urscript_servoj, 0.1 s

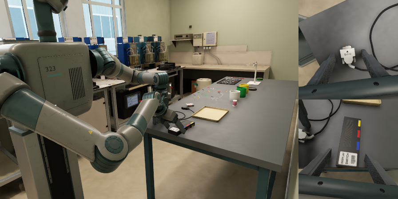R joints 52 -19 -84 90 -144 69 24, 378 422 24, 14 63 -77, 98 -21 0, 95. L joints -48 62 39 140 70 -101 10, 239 502 15, -8 3 -100, 33 95 0, 75. Torso joints 675. Camera 790 -443 465, -53 80 -28, 84 54 -5
servoj([0.9064, -0.3284, -1.4719, 1.5767, -2.5069, 1.2103, 0.4240]) # right
rq_move(66) # right
servoj([-0.8389, 1.0793, 0.6885, 2.4426, 1.2137, -1.7704, 0.1749]) # left
rq_move(106) # left
set_torso([0.675])

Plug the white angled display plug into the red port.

servoj([0.9062, -0.3300, -1.4720, 1.5750, -2.5061, 1.2110, 0.4240]) # right
rq_move(145) # right
servoj([-0.8375, 1.0810, 0.6861, 2.4420, 1.2150, -1.7699, 0.1766]) # left
rq_move(186) # left
